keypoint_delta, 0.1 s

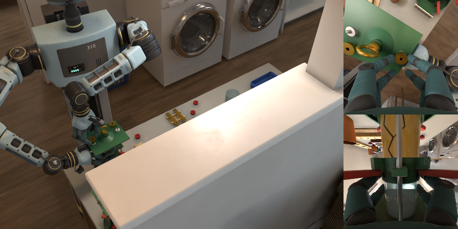R -280 1188 989, 81 21 54, -56 0 83, 68, tips 19 -42 131, 19 43 131, -19 38 131, -19 -38 131. L -336 1099 970, 0 100 0, -47 0 -88, 23, tips 19 20 131, 19 -19 131, -19 -18 131, -19 17 131. Base. Camera 1343, -1 71 70, 100 2 0

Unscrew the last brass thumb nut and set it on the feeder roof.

R500500500491499512508499487t499534494i504450483m504454482r504546483 L497500493519499513483499487t500484494i500523490m500522490r500478490 B500500500
